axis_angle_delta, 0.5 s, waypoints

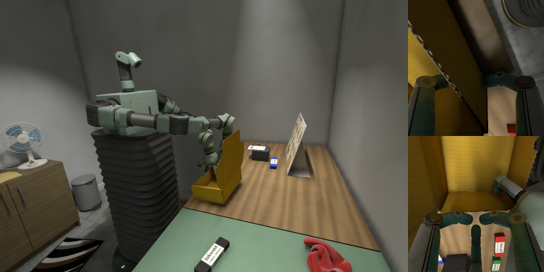R 531 148 109, -1 5 -100, -82 57 3, 14, tips 0 -15 132, 13 8 132, -12 7 133. L 460 141 14, 25 -1 -97, -97 2 -25, 29, tips 0 23 132, 22 -13 134, -18 -8 128. Base. Camera 836 -792 561, -41 87 -28, 91 41 -7

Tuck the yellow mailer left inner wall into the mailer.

right position: 0.1 0.1 -1.8; rotation: -0.08 -0.12 0.99 3.1; gripper: 1.4; thumb: 0.0 0.0 0.0; index: 0.0 0.0 0.1; middle: -0.1 0.1 0.0
left position: 0.0 -0.1 0.0; rotation: 0.32 -0.86 -0.39 0.3; gripper: 1.3; thumb: 0.0 -0.7 -0.3; index: -1.0 0.6 -0.5; middle: 1.3 0.6 -1.1
base: 0.0 0.0 -0.1
